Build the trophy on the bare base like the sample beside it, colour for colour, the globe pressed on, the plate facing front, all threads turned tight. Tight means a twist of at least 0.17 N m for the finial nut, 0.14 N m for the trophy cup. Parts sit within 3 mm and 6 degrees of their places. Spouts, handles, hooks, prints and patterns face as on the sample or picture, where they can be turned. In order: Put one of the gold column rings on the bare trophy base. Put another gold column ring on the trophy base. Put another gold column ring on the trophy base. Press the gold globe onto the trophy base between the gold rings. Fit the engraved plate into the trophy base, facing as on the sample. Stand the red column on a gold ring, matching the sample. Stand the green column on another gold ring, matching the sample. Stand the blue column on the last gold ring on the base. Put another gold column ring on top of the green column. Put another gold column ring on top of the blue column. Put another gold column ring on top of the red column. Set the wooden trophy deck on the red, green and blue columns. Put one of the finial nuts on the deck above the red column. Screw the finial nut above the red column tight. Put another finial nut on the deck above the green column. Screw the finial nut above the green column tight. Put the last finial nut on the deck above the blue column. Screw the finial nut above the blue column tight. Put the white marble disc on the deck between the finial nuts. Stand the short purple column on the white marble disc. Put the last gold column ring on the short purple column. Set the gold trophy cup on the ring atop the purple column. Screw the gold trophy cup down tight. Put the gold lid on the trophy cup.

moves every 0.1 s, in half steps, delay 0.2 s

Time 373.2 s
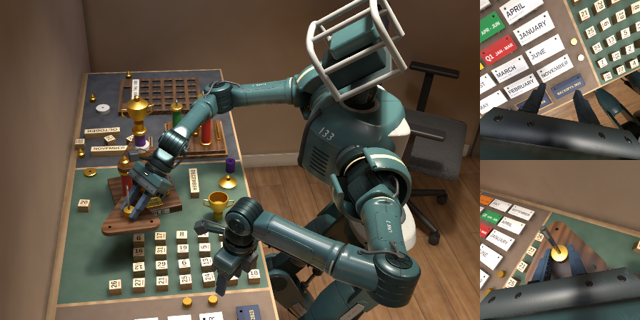C537 R443760541448570451431499572029e496731638 L505754469487599507553501585054e579703432

R567436548e515468558
R567436548499496498500e517468557
R568438546499494498500e519466551
R562440545500492500500e521470550
R554448538500494500500
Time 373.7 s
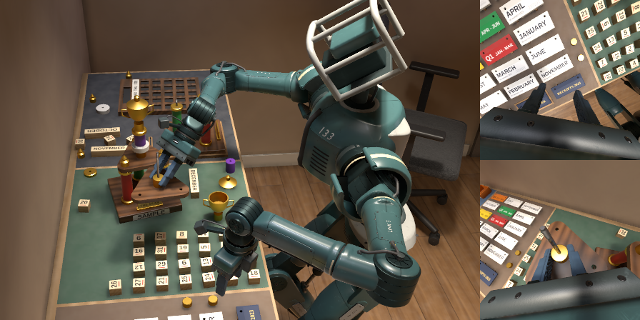C537 R460745553450570449429500570029e500723654 L505754469487599507553501585054e579703432

R540462528501496498500
R526474518501496498500
R512486510
hold
hold
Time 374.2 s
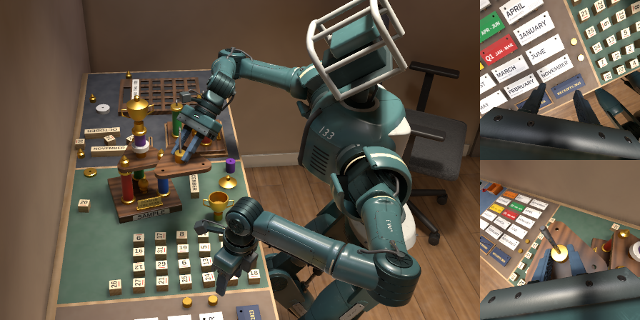C537 R471735561453571448426500567029e503718661 L505754469487599507553501585054e579703432

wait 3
B500499500
B500497501
B499494503
B498492504
B498490505
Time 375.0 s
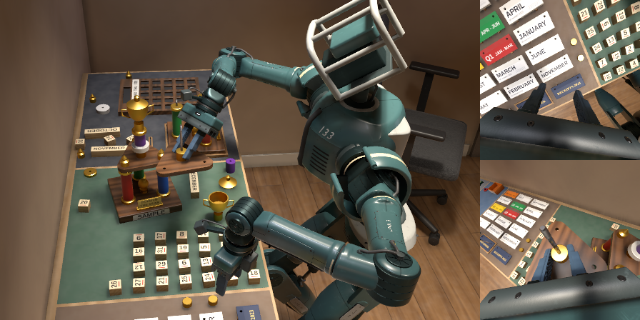C537 R471734562453571447425500567029e503718662 L505754470487599507553501585054e579703433

B498488506
B497485508
B496483509
B496481509
B496479510
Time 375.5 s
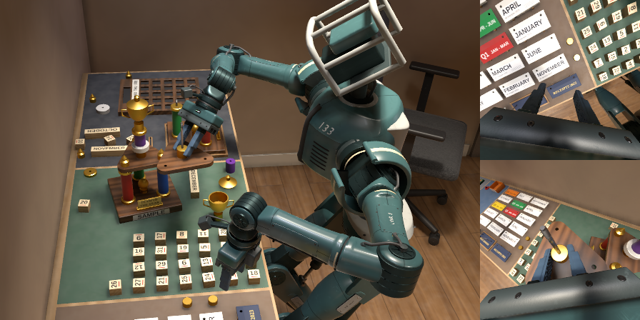C537 R471734565454571446424500565029e501718667 L508754474487599507551501586054e583703440

B496477511
B495475512
B495474513
B495472515
B495470515
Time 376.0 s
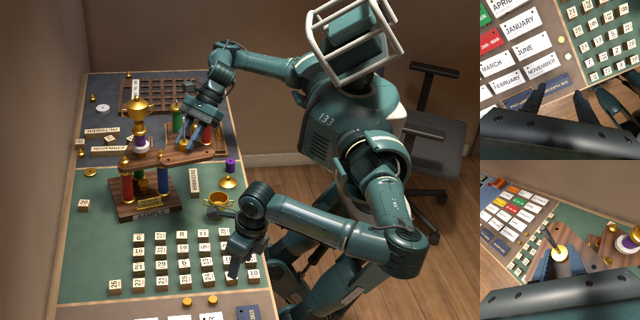C537 R472734573456571444421500562029e497718676 L512754483487599507547501588054e589703452

B494468516
B493467516
B493466517
B493464518
B493463519
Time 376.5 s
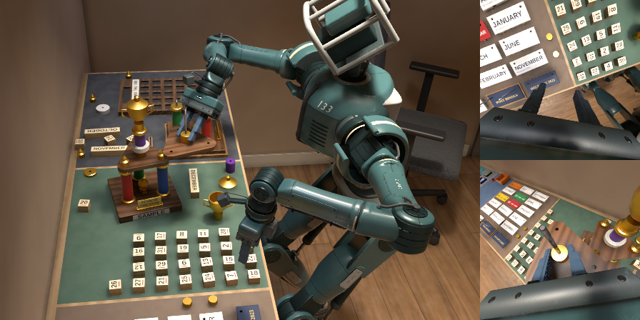C537 R473734583460571442418500557029e492718687 L518754496486599506542501591054e596703470

B493463519
B493462519
B493461519
B493460520
B493459520
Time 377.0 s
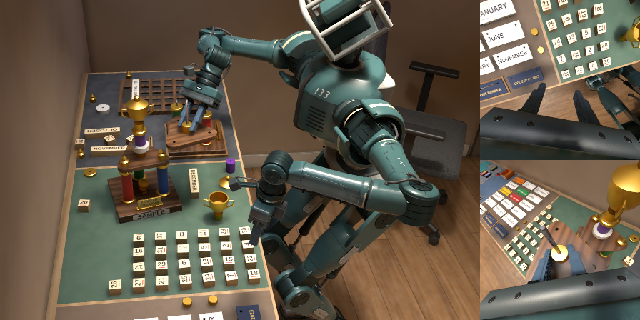C537 R472734595464571439414500551029e484718700 L523754511486599505536501593054e604703491

B492459520
B492459521
B492458521
B493459520
B493459520
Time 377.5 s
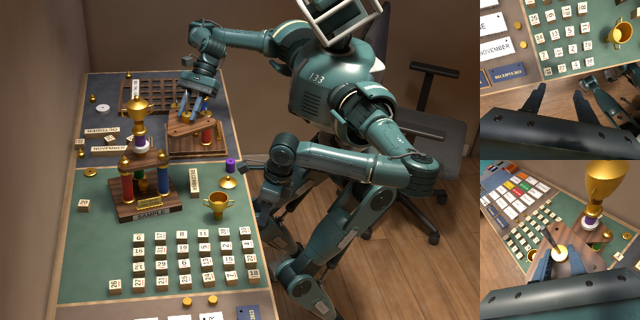C537 R471734608469571437410500544029e474718714 L528753529485599504528501596054e610703515

B493459521
B492459521
B492461520
B493461520
B493461519
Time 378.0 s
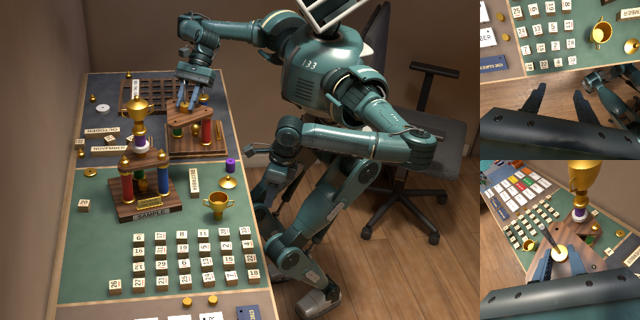C537 R469734621474571435407500537029e464718727 L532754547485599502521501598054e615703539

B493462518
B493463518
B493465518
B493466518
B494467517
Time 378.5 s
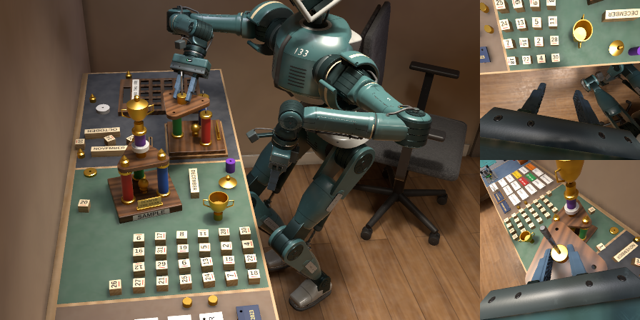C537 R465734634479571433405500530029e453718738 L534754564485599501513501599054e617703561

B494468516
B495470514
B495472514
B495474513
B495476512
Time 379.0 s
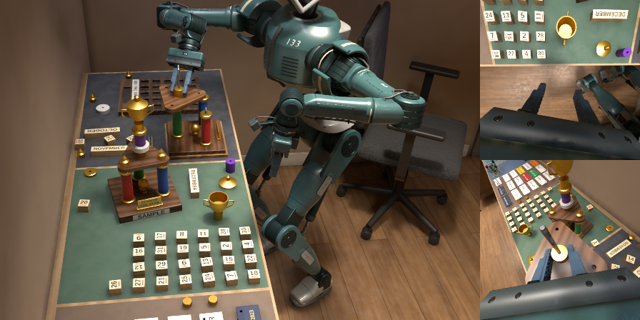C537 R462734644483571432403500525029e444718747 L535754578485599500508501600054e618703579

B495477511
B496479511
B497481510
B497483508
B497485507
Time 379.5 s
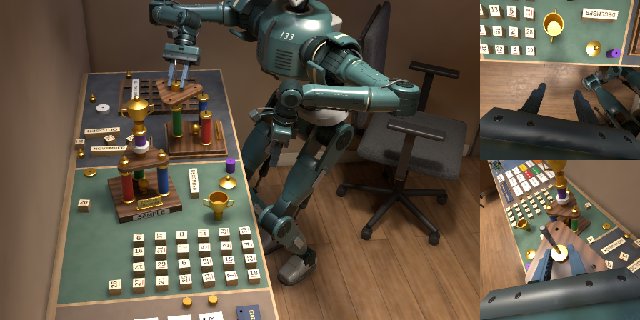C537 R459734650486571431402500521029e437718753 L535754588485599500503501600054e618703592

B497488506
B498490505
B499493504
B499495503
hold
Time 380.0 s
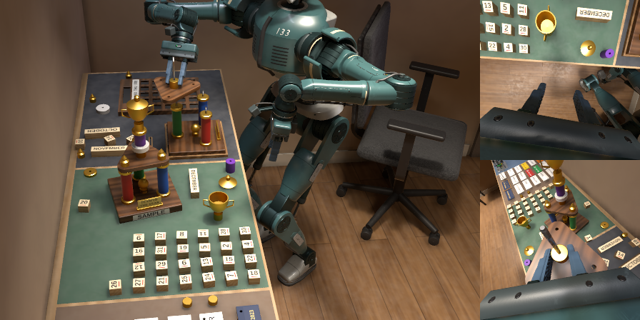C537 R458734654487571431402500519029e434718756 L535754593485599500501501600054e617703599

hold
hold
R504504507500494500500
R512506516500486500500
R518510526500476500500
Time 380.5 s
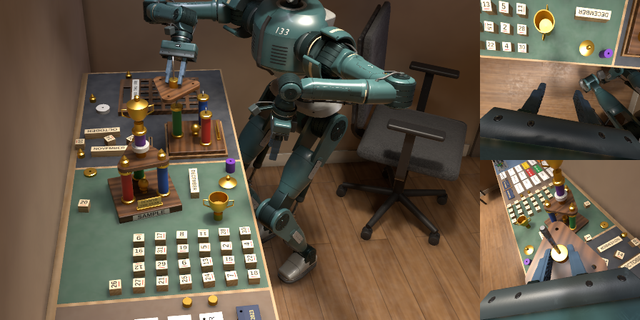C537 R458734654487571431402500518029e433719757 L535754593485599500501501600054e617703600

R522514533500470500500
R524516538500466500500
R526516539500464500500
R526516539500464500500
R526514539500464500500
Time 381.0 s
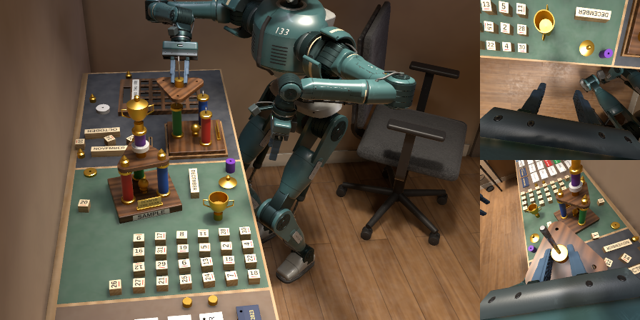C537 R463738662505571430400500493029e434722768 L535754593485599500501501600054e617703600

R524512538501462498500
R525512543501462498500
R527516549500466500500
R529518558500468500500
R529518560500470500500
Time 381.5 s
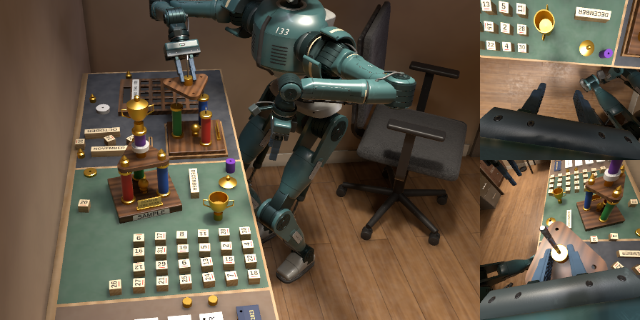C537 R470742673529571435408500460029e437725779 L535754593485599500501501600054e617703600

R527520558500474500500
R522522546500482500500
R514520531500488500500
R506516514
R503510505500498500500
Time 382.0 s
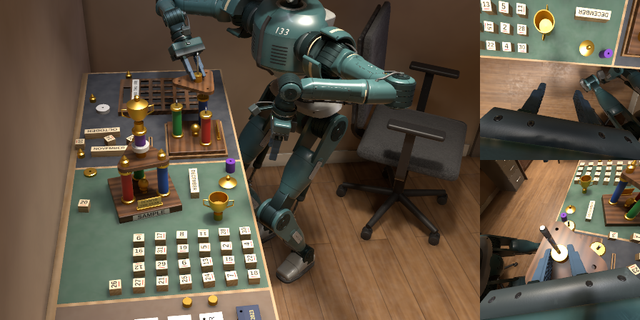C537 R477748688542571443420500440029e442726791 L535754594485599500501501600054e617703600

R501504502500498500500
hold
hold
hold
hold
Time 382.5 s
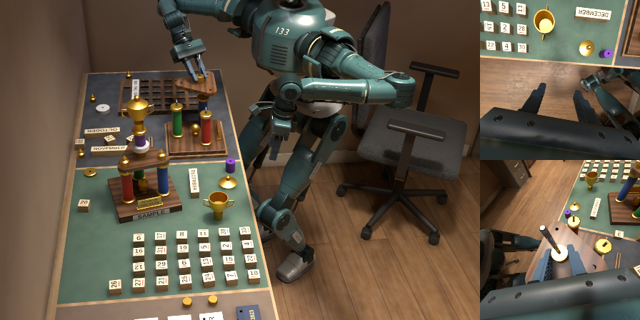C537 R477749689543571444421500439029e442726792 L535754593485599500501501600054e617703600

hold
hold
R501498498
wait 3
R499502489
R496502476
R495502465
R494502463e485502458
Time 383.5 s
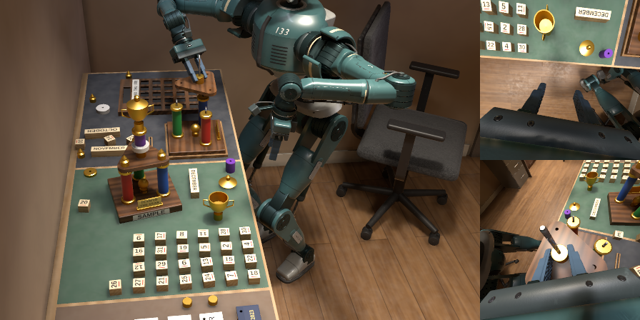C537 R477749687543571444421500439029e441727789 L535754594485599499501501600054e617703600

R493502460
R493502460498500501500
R494502463
R495502467
R497502474
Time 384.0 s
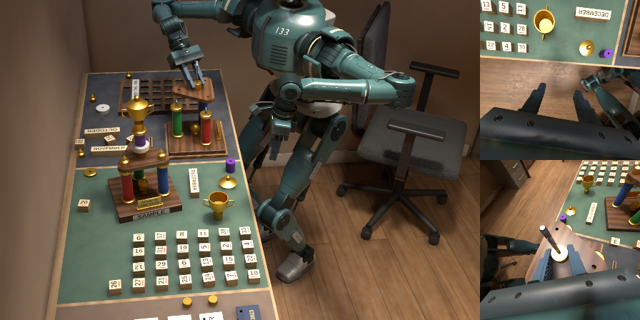C537 R476750677543571444421499439029e437729778 L535754593485599499501501600054e617703600

R497502482
R498504493
R498508499
R500512500
R502512501
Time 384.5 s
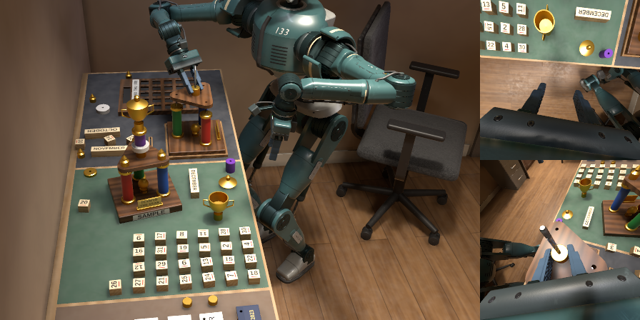C537 R475751672543570444421499439029e436730774 L535754593485599500501501600054e617703600

R502514501
R500518500
R500520500
R500518500500500500500
R500510500
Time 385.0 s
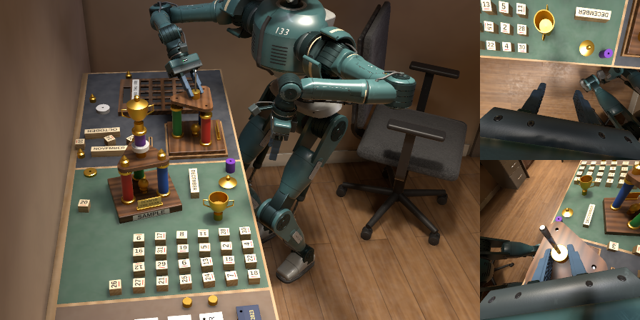C537 R475756672543570444421499439029e437732775 L535754593485599500501501600054e617703600

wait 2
R498504499
R498502499
hold
R499502498
R501502498
R502502499
R504502501
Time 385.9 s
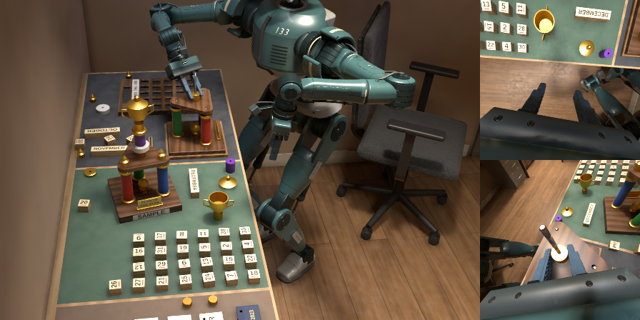C537 R475756672543570444421499439029e437732775 L535754594485599499501501600054e617703600

R503502503
R501502502
R498502501
R498504499
R500506500
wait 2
R498504499
R496502499
R497502497
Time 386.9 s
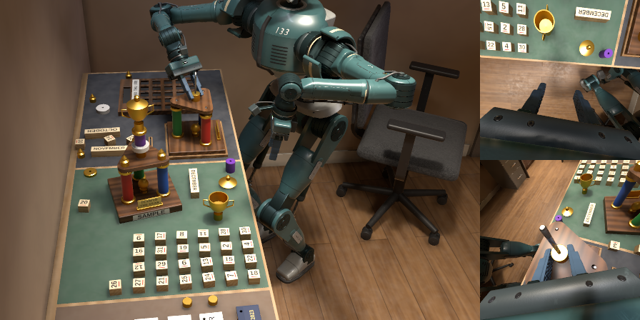C537 R475756672543570444421499439029e437732775 L535754594485599499501501600054e617703600

R499502496
R505498497
R506496500
R504498501
R501498502
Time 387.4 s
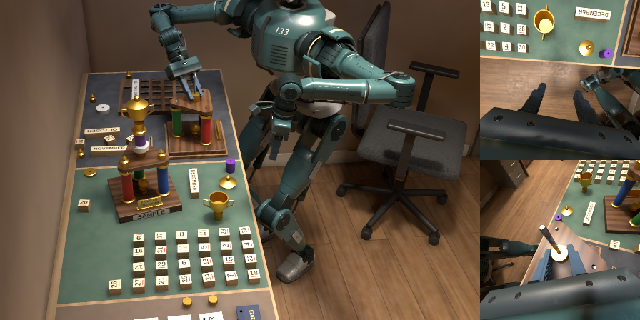C537 R475757672543571444421499439029e437732774 L535754594485599500501501600054e617703600

R499498502
R498498501
R498502499
R501504498
hold
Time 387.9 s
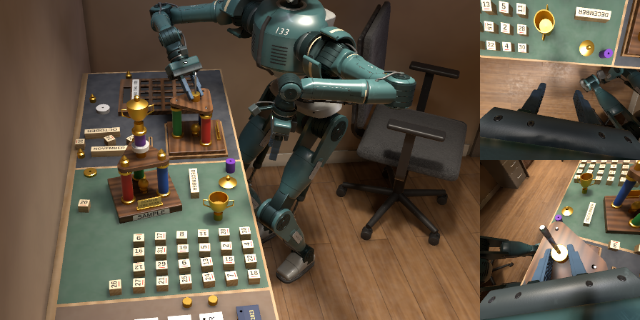C537 R475757672543571444421499439029e437732775 L535754593485599500501501600054e617703600

hold
hold
R500502500
R500508500
R500510500
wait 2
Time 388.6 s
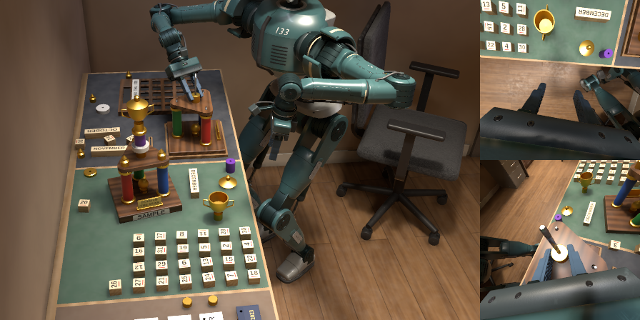C537 R475758672543571444421499439029e437733775 L535754593485599500501501600054e617703600

hold
R500502500500500500513
hold
hold
hold
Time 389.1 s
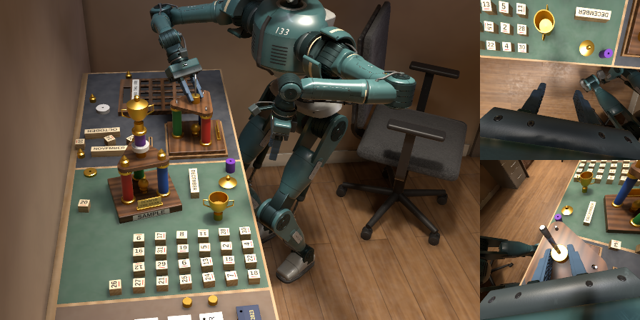C537 R475759672543570444421499439042e437733775 L535754593485599500501501600054e617703600

R496492505
R490476514
R480464526502498501500
R473458538504498501500
R462472554505496504500
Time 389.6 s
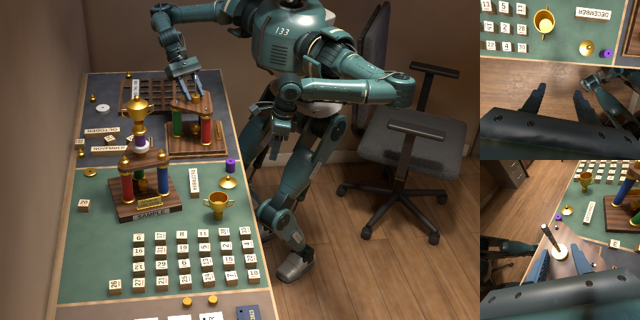C537 R473755675543571444421499438042e438731778 L535754593485599500501501600054e617703600

R454498568509492507500
R446520580514488510500
R442530587515488513500
R441534589515486513500
R441534589515486513500
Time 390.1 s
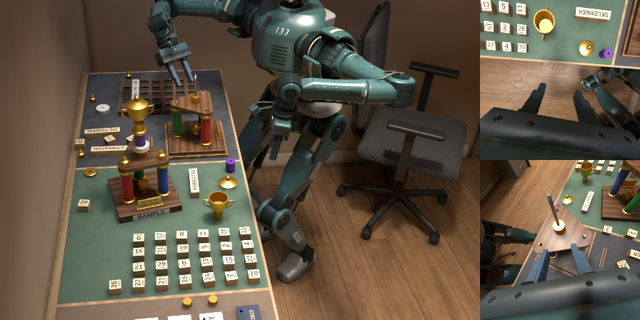C537 R460754693542578454426500433042e442726792 L535754593485599500501501600054e617703600

R442534587515486515500
R441532589515488515500
R441532589515488515500
R440532587515486515500
R440532587512486516500
